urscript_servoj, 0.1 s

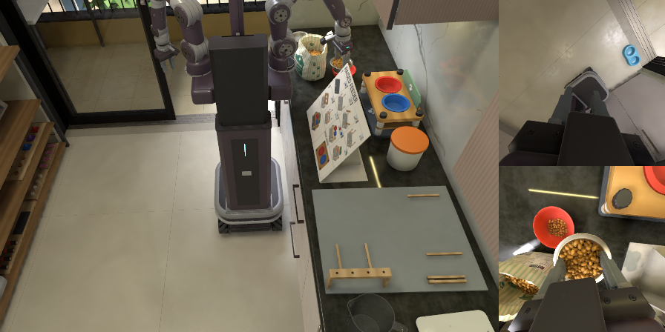R joints 83 -9 34 120 2 28 -11, 101 -468 156, 3 -11 -99, -96 -28 0, 66. L joints 45 3 43 118 1 15 -6, 241 366 63, 0 0 -100, 64 -77 0, 36. Torso joints 722. Base. Camera -1427 -30 1260, 64 1 -77, -3 -100 -4
servoj([1.4414, -0.1560, 0.5927, 2.1016, 0.0410, 0.4861, -0.1921]) # right
rq_move(77) # right
servoj([0.7775, 0.0516, 0.7559, 2.0623, 0.0130, 0.2690, -0.0974]) # left
rq_move(156) # left
set_torso([0.722])
set_base([0.000, 0.000, 0.0000])

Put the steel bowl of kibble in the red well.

rq_move(54) # right
servoj([0.7782, 0.0522, 0.7563, 2.0618, 0.0131, 0.2685, -0.0982]) # left
